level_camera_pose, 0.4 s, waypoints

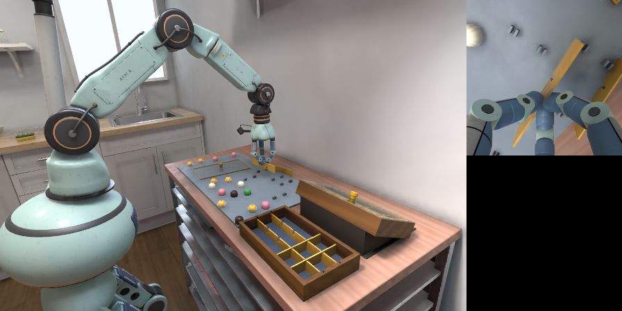R 89 344 922, 0 100 -1, 84 1 55, 0, tips 0 -9 146, 5 4 146, -5 4 145. Base. Camera 425, -2 32 95, 100 8 0
R522586480500600499584501555000t500500500i500500500m500500500 B500500500

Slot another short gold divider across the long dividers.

R513584449500600499547501588024t500522486i474484478m526484479
